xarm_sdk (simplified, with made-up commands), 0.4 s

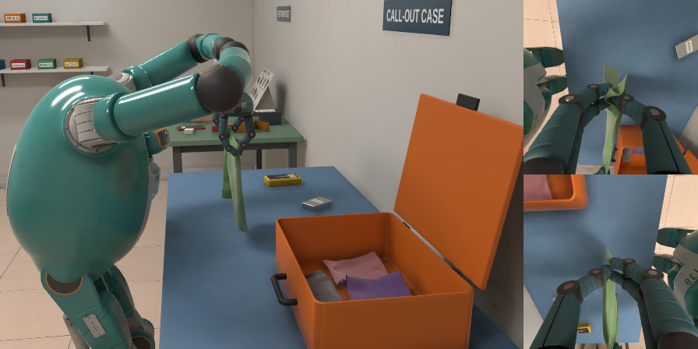R 361 -122 1081, 0 0 -100, -100 -1 0, 0, tips 0 -7 146, 12 6 146, -12 5 147. L 361 103 1081, 1 0 -100, 100 2 1, 0, tips 0 8 145, 12 -5 146, -12 -5 147. Base. Camera 215 -1559 1419, 14 95 -27, 99 -15 -1
right.set_servo_cartesian([360.6, -122.3, 1080.8, -179.9, -0.3, -89.4])
right.set_gripper_position(0)
right.move_thumb(0.0, -6.6, 145.6)
right.move_index(11.5, 6.0, 146.3)
right.move_middle(-11.5, 5.2, 147.0)
left.set_servo_cartesian([360.8, 103.3, 1081.4, 179.7, 0.1, 91.0])
left.set_gripper_position(0)
left.move_thumb(0.0, 7.7, 145.2)
left.move_index(11.5, -4.9, 146.2)
left.move_middle(-11.5, -5.3, 146.8)
base.move(0.0, 0.0, 0.0)

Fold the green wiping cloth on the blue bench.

right.set_servo_cartesian([348.4, -122.1, 1077.1, -182.9, -0.3, -89.6])
right.move_thumb(0.0, 15.7, 133.1)
right.move_index(11.5, -10.2, 138.8)
right.move_middle(-11.5, -12.7, 138.3)
left.set_servo_cartesian([348.5, 104.1, 1078.3, 182.7, 0.1, 90.8])
left.move_thumb(0.0, -13.5, 133.1)
left.move_index(11.5, 11.6, 138.1)
left.move_middle(-11.5, 12.7, 137.5)
base.move(0.0, -0.1, 0.0)
